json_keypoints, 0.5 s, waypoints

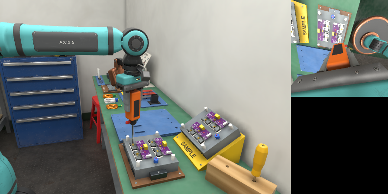R 369 -333 210, 1 1 -100, -95 31 -1, 42. Base. Camera -185 -689 497, 82 45 -36, 49 -87 3
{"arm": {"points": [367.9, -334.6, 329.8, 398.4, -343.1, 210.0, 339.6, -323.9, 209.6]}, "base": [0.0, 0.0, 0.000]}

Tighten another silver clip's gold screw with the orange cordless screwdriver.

{"arm": {"points": [369.3, -334.9, 320.7, 393.0, -342.3, 200.7, 346.0, -327.0, 200.7]}, "base": [-0.1, 0.1, 0.000]}
